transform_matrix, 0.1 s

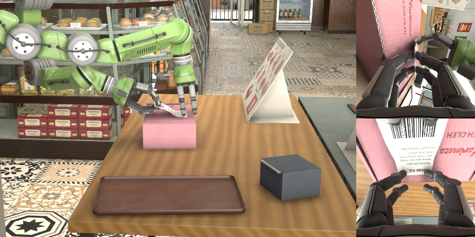R 662 42 105, 14 3 -99, -17 99 0, 35, tips 19 -26 147, 18 26 147, -18 26 147, -18 -26 147. L 559 24 120, 91 16 -38, 37 7 93, 0, tips 19 3 145, 18 -6 145, -18 -5 145, -18 4 145. Base. Camera 908 -1742 571, -15 95 -27, 99 16 0
right matrix: -0.976 -0.169 0.139 0.662 -0.167 0.986 0.027 0.042 -0.141 0.003 -0.990 0.105; gripper: 0.035; thumb: 0.019 -0.026 0.147; index: 0.018 0.026 0.147; middle: -0.018 0.026 0.147; ring: -0.018 -0.026 0.147
left matrix: -0.176 0.370 0.912 0.559 0.984 0.069 0.162 0.024 -0.003 0.926 -0.376 0.120; gripper: 0.000; thumb: 0.019 0.003 0.145; index: 0.018 -0.006 0.145; middle: -0.018 -0.005 0.145; ring: -0.018 0.004 0.145
base: 0.000 0.000 0.000

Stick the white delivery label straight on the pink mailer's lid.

right matrix: -0.975 -0.176 0.137 0.662 -0.174 0.984 0.025 0.042 -0.139 0.001 -0.990 0.096; gripper: 0.036; middle: -0.018 0.026 0.146
left matrix: -0.176 0.370 0.912 0.559 0.984 0.069 0.161 0.023 -0.003 0.927 -0.376 0.120; thumb: 0.018 -0.028 0.122; index: 0.018 0.039 0.105; middle: -0.018 0.038 0.107; ring: -0.018 -0.036 0.114
